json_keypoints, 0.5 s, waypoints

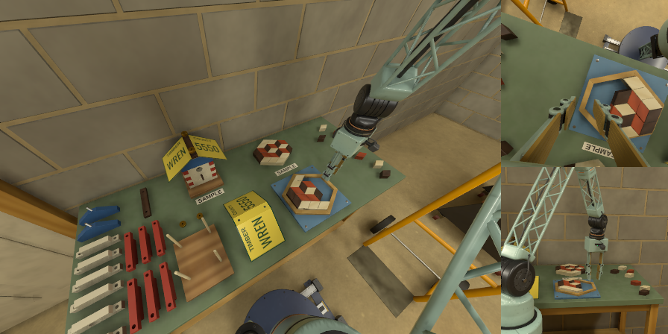R 626 188 80, -1 1 -100, -95 32 1, 46. Base. Camera 45 251 671, 54 34 -77, 53 -85 0
{"arm": {"points": [627.3, 187.1, 199.8, 657.7, 177.8, 79.4, 594.9, 198.7, 80.2]}, "base": [0.0, 0.0, 0.000]}

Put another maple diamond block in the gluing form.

{"arm": {"points": [771.4, 68.3, 198.7, 804.8, 73.9, 78.9, 739.4, 63.4, 78.5]}, "base": [0.0, 0.1, 0.000]}
